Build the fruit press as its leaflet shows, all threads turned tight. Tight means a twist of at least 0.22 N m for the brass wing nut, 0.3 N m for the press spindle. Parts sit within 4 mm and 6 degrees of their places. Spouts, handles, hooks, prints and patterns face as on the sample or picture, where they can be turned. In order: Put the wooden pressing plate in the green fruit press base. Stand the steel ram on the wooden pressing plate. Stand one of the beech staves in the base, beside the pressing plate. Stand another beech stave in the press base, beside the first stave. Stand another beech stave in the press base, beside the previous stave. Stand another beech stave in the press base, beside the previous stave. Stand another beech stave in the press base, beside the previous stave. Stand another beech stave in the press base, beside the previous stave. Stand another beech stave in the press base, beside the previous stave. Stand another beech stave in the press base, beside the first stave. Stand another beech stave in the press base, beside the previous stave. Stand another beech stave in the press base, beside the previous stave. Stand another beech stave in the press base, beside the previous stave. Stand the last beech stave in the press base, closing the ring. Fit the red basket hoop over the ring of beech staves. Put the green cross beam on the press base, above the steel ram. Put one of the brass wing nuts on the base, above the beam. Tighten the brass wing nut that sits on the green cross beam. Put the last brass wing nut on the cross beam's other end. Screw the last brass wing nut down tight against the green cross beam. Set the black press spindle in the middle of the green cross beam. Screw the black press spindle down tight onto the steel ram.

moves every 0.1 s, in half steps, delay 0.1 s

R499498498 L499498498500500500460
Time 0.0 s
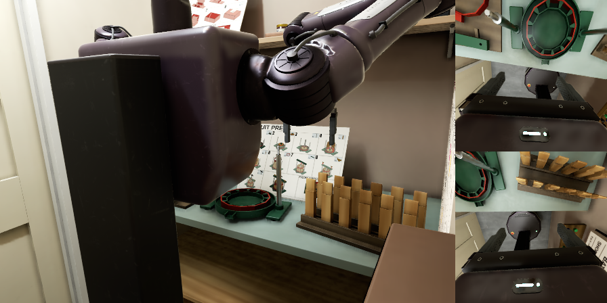C514 R554549463500600500587500452110e590467399 L485566516500600500587500451110e416474498

R499478498e489482497 L488502515502500499460
R498446496e474456484 L469510541504498498460
R496432497e467446479 L453516562507494496500
R496442497e467454483 L444522574514490493460
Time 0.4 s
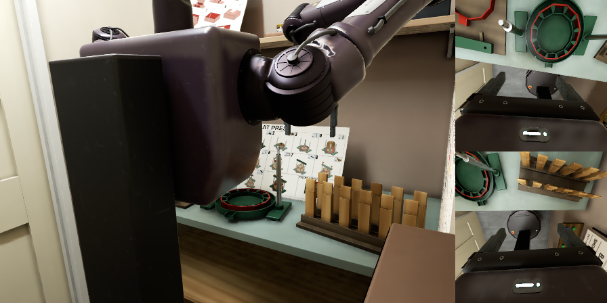C514 R555540463500600500587500451110e586460395 L479568524501600503588500453093e411476497

R496464497e478470491 L444526578518486491460e452536498
L449526580518486491470e453544500
R502498499 L454530582519486493500e462548501
L461534585521486494500e472550503
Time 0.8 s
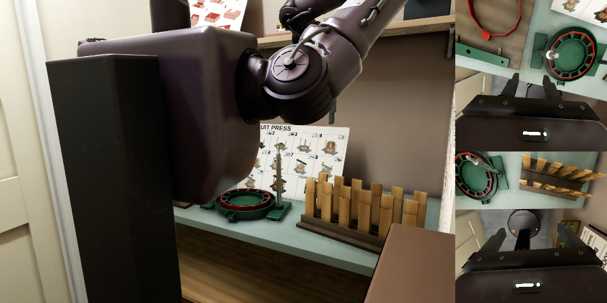C514 R554535463500600500587500452110e583456393 L467575543507598516593499463049e401485497

L472538586521488494500e485546506
L483540585521488494500e501542511
L495546583521486494500e514542515
L508552581521486494500e532544522
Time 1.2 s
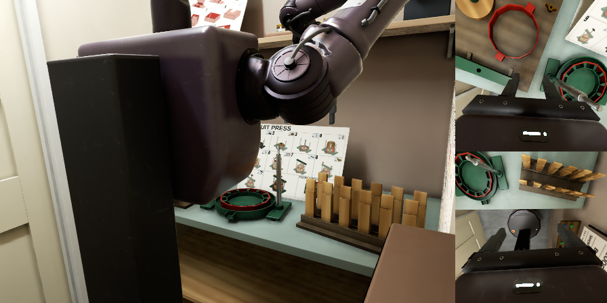C514 R554535463500600500587500452110e583456393 L463584562509594532596500472049e400495498

L521554577520486494500e546536524
L531556574522488495500e558534526
L535558572521490496500e570538527
L536558565514494497500
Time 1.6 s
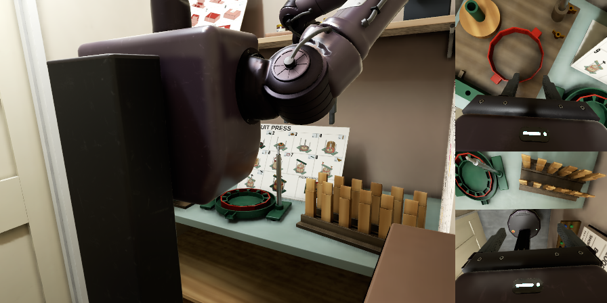C514 R554535463500600500587500452110e583456393 L468597580508589546598501482049e410503503

L532548553508498498500
L525534536
L516520519503500496500
hold
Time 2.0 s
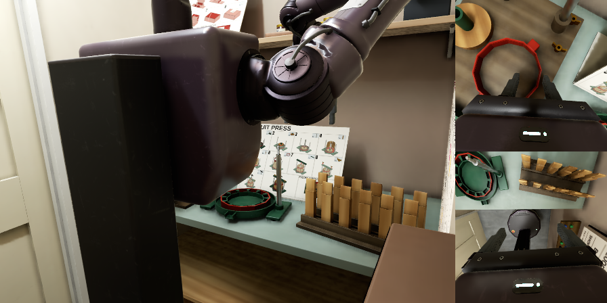C514 R554535463500600500587500452110e583456393 L472606589508587549599500483049e421510506

hold
L501496497500500500500
hold
hold
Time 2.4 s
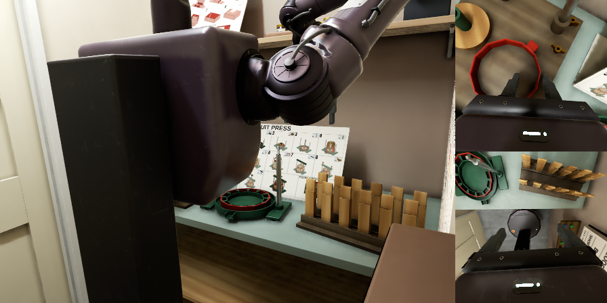C514 R554535463500600500587500452110e583456393 L472606589509587549599500483049e421510506

hold
hold
R501498493 L501496493
hold
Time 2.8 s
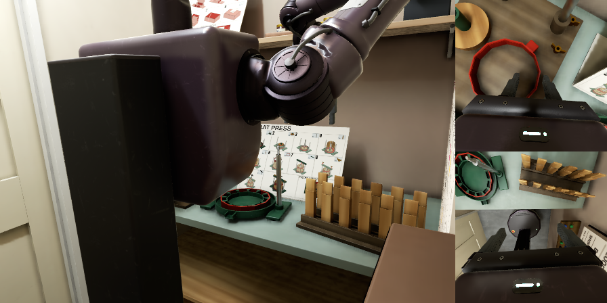C514 R554535463500600500587500452110e583456393 L473606589509587549599500483049e421510506

hold
L501496497
hold
R501498497 L501496497
R501488497e498488505 L499486498e512490501
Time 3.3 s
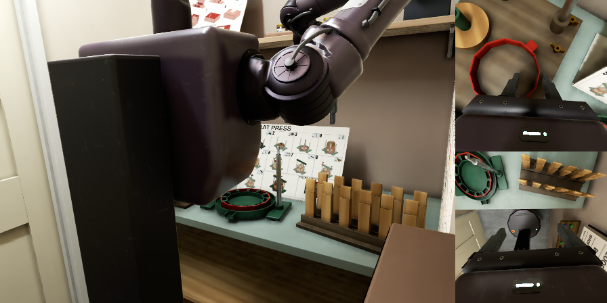C514 R554535463500600500587500452110e583456393 L473606589509587549599500483049e421510506

R500472496e498470505 L499468498e512472501
R498456496e498460505 L500454496e510462502
R498450496e496458506 L499450494e507460501
R500452496e496458506 L500450496e507462501
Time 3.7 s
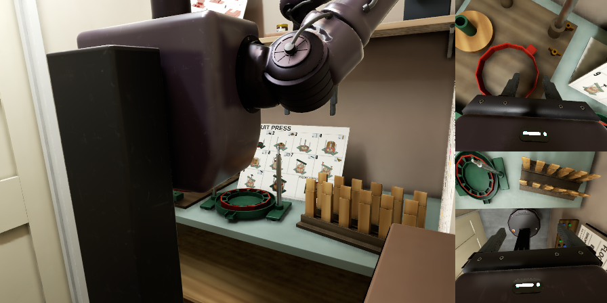C514 R554527463500600500587500452110e583448393 L473597589509587549599500483049e421501506

R501458497e499460507 L501456497e510464502
R501470497e502464508 L499470498e514470502
R501486497e502478508 L499486498e514484502
Le509498500
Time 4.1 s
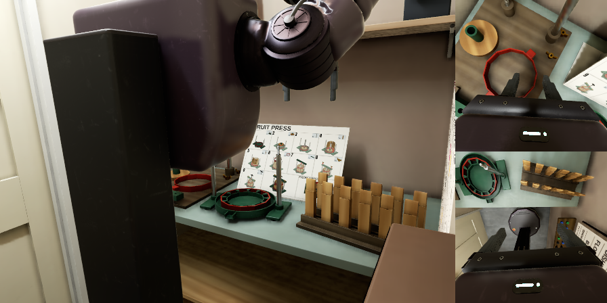C514 R554520463500600500587500452110e583441393 L473591589509587549599500483049e422494506

hold
hold
hold
hold
B501506499
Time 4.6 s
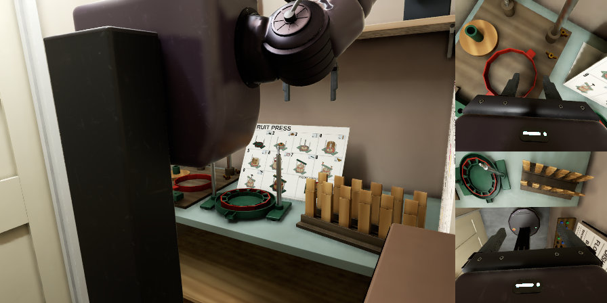C514 R554520463500600500587500452110e583441393 L473591589509587549599500483049e421494506

B504516497
B506527495
B508537494
B510546493
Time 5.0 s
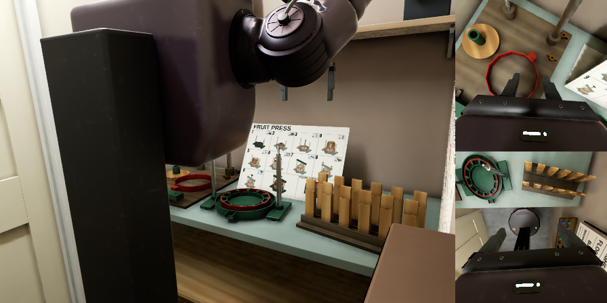C514 R550520466499600500587501450110e575440399 L470590594509586549598500482049e415494514

B512551492
B512554492
B512554491
B512552491
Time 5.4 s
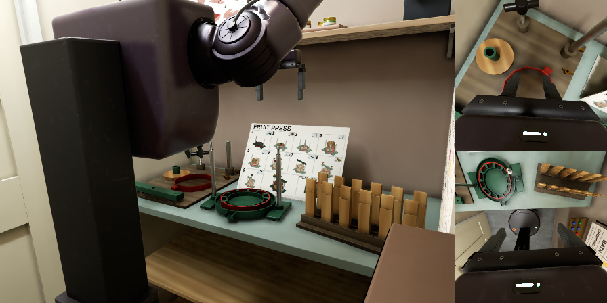C514 R533520482500600500586500449110e557441412 L456591611511587549598500480049e400494531

B511548492
B509541493
B507533495
B505523496
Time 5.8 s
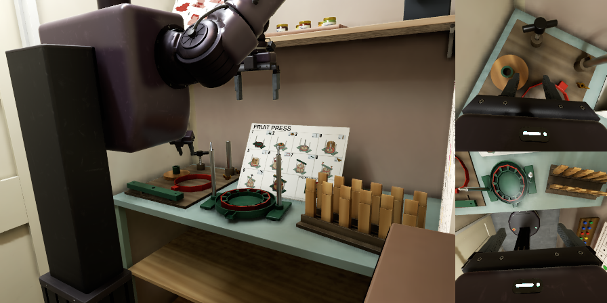C514 R520520494500600500584500446110e544441423 L446591625512587548597499477049e389494545

B503512498
hold
hold
hold
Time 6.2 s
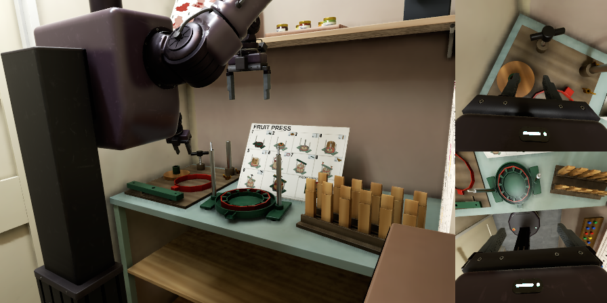C514 R517520497500600500584500446110e542441424 L444591628512587549597500477049e387494548

hold
hold
hold
hold
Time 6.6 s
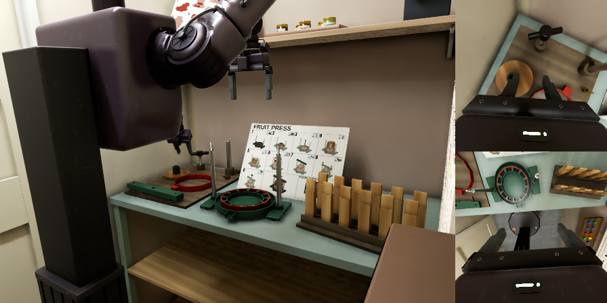C514 R518520496500600500584500446110e542441425 L444591628512587549597500477049e387494548

hold
hold
R490486476500488500500e486482485 L482514501
R476474460500476500500e481474467 L463534508
